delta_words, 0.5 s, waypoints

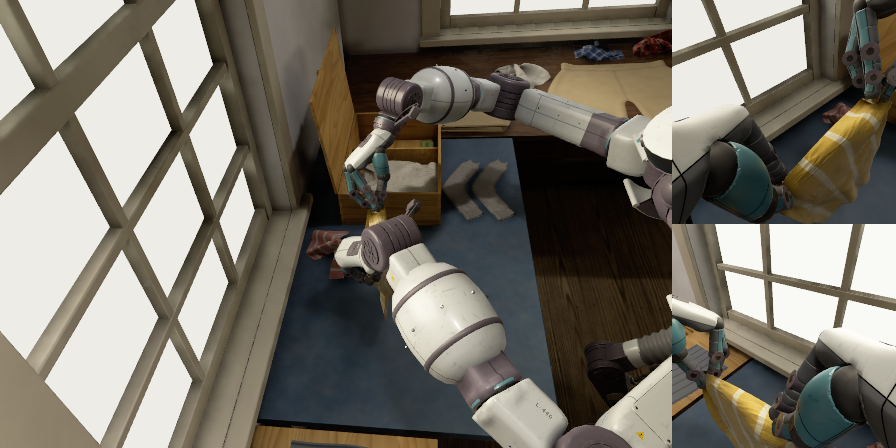R -5 829 971, 13 86 -50, -97 1 -25, 0, tips 20 48 153, 30 59 154, 6 62 154. L -20 878 797, 24 94 25, 88 -10 -46, 0, tips 18 -52 153, 26 -67 156, 5 -63 156. Base. Camera 1156, -8 67 74, 99 11 0

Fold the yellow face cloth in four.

R right 5 down 24 away 10 tipnear 6 cw 2 tipright 2t505528489i498484492m501493496 L left 2 up 20 away 2 tipnear 9 cw 1 tipleft 10t506474489i503522491m502510495
